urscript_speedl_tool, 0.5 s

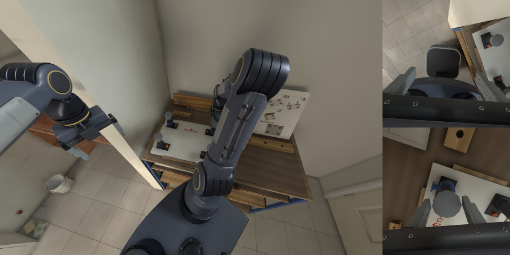R 146 588 491, 0 100 0, 16 0 -99, 57. L -285 361 214, 0 100 0, 69 0 73, 110. Base. Head -46 52. Camera 727, 0 79 61, 100 0 0

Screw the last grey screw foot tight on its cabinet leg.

speedl(in_tool([0.000, -0.001, 0.000, 0.00, -0.01, -0.28]), a=5) # right
rq_move(154) # right
speedl(in_tool([0.000, 0.000, 0.000, 0.00, 0.00, 0.00]), a=5) # left
rq_move(0) # left
set_base([0.000, 0.000, 0.000])
set_head([0.00, 0.00])
